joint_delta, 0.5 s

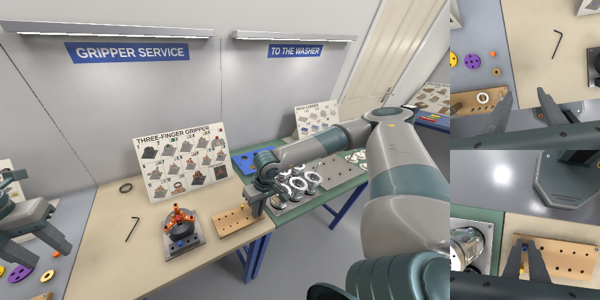R joints 105 61 -122 138 -100 72 76, 405 -300 33, 0 0 -100, -1 100 0, 14. L joints 104 61 -96 129 -81 91 -111, 460 294 162, 0 0 -100, 0 -100 0, 54. Torso joints 664. Base. Camera 135 -36 587, 75 -34 -57, -41 -91 0

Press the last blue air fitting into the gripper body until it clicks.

R535488510509542512490486 L501500500500501501500500 B500500500
